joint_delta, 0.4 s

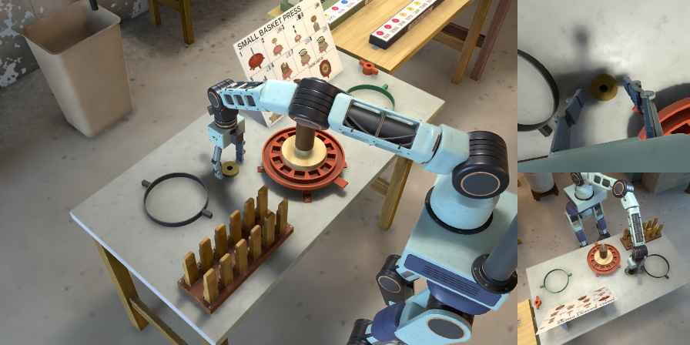R joints -15 74 -36 60 42 58 -10, 673 -17 28, 0 0 -100, -19 -98 0, 81. Torso joints 408. Base. Camera 77 817 1176, 33 -56 -76, -87 -50 -1

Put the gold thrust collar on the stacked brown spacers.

R502502504504503491496452
